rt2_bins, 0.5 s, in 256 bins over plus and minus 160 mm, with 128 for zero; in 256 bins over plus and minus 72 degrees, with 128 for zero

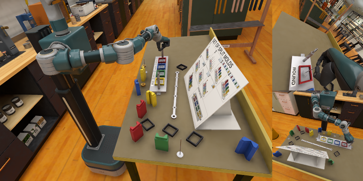R 509 402 956, 5 9 -99, 49 86 11, 0, tips 18 37 106, 19 52 108, 7 44 69, -10 41 62, -21 40 56. Base. Camera 640 -692 1481, -27 73 -62, 96 23 -14

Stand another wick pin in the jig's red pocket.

0 128 128 125 128 128 128 255 128 128 128 128 128 128 128 128 128 128 128 128 128 128 128 128 128 128
